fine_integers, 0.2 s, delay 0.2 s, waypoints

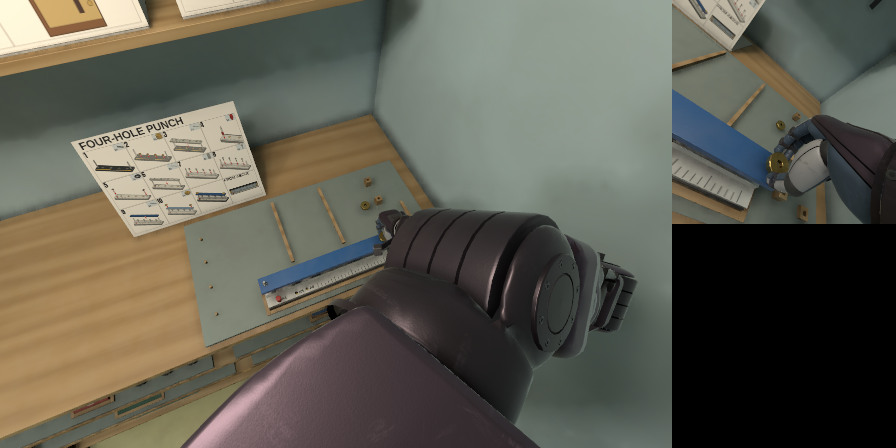R 242 -409 128, 0 0 -100, 83 -56 0, 23, tips 13 19 104, 20 54 105, 5 55 105, -8 36 47, -18 35 43. Base. Head -48 60. Camera 93 -53 827, 33 -37 -87, -75 -67 0
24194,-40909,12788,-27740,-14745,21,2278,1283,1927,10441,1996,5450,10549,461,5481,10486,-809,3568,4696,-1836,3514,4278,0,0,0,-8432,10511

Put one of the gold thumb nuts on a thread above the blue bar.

24162,-40957,12797,-30890,-5562,-50,907,1325,3230,10142,1854,4819,10349,541,4951,10350,-820,3509,4739,-1782,3427,4334,11,-16,7,-8413,10499
